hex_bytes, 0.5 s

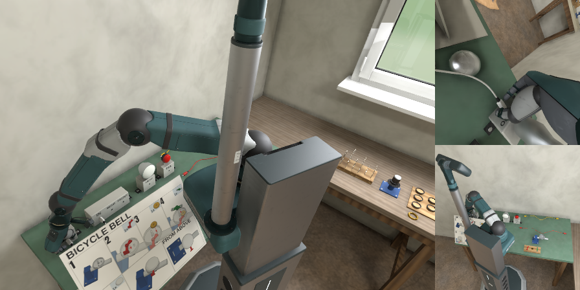R -455 915 563, -1 87 49, -52 42 -75, 14, tips 16 27 125, 16 66 126, 7 44 69. Camera 953, 5 61 79, 100 -9 0

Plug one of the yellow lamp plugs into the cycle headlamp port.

81E7757437EE815851E158008008008008008007FA7F981F
